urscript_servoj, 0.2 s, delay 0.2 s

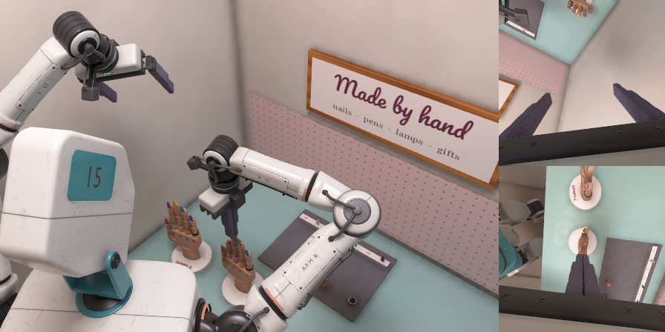R joints 126 47 -98 116 -59 96 16, 354 -183 1061, 0 0 -100, 81 -59 0, 1. L joints 151 2 -101 47 -60 97 -127, 495 15 1379, 56 -10 -82, -5 99 -15, 128. Torso joints 320. Base. Camera -338 -342 1930, 73 11 -68, 9 -99 -6
servoj([2.2045, 0.8269, -1.7036, 2.0330, -1.0367, 1.6807, 0.2707]) # right
rq_move(254) # right
servoj([2.6307, 0.0393, -1.7644, 0.8248, -1.0485, 1.6903, -2.2241]) # left
rq_move(0) # left
set_torso([0.320])
set_base([0.000, 0.000, 0.0000])

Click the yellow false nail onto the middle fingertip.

servoj([2.2053, 0.8247, -1.7015, 2.0296, -1.0333, 1.6847, 0.2710]) # right
rq_move(230) # right
servoj([2.6313, 0.0385, -1.7643, 0.8231, -1.0485, 1.6914, -2.2251]) # left
set_base([0.000, 0.000, -0.0002])
